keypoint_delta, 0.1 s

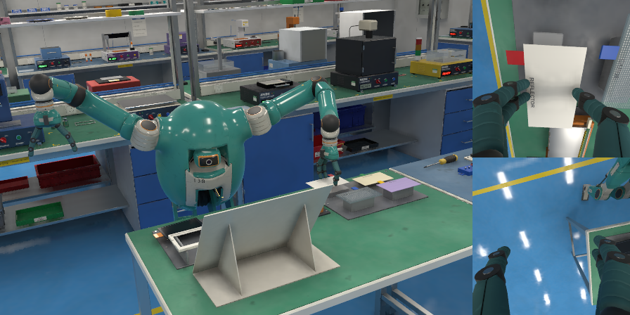R -679 501 1623, 0 100 -1, 96 0 27, 126, tips 0 -75 146, 12 74 147, -12 74 147. L 342 745 1827, 0 100 1, 42 1 -91, 66, tips 0 42 146, 12 -41 147, -12 -41 147. Base. Camera 824, -2 33 94, 100 5 0

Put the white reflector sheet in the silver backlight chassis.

R500500500i500500500m500500500 L460492466493500514506500487t500496500i500505500m500504500 B500500500
